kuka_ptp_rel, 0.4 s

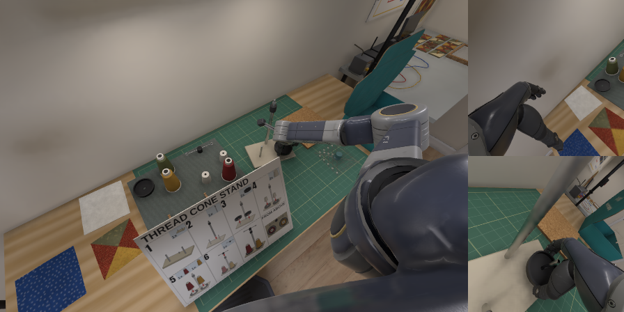R joints 56 73 -125 70 38 -56 110, 519 -443 38, 1 0 -100, 50 -87 0, 72, tips 14 4 124, 24 92 125, 6 91 125, -10 43 56, -22 42 51. L joints 80 70 -55 109 68 -93 14, 443 379 370, 0 0 -100, -100 0 0, 96, tips 15 12 123, 21 -106 124, 4 -106 125, -13 -107 122, -28 -104 102. Torso joints 743. Base. Head -23 54. Camera 101 -29 735, 54 -23 -81, -39 -92 0

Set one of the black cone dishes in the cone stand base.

R: PTP_REL {A1 -0.46, A2 -1.35, A3 -0.15, A4 -1.75, A5 -0.76, A6 0.85, A7 0.11}
R: GRIP(57.1)
R: SET_thumb({thumb_x 0.4, thumb_y 0.3, thumb_z 0.9})
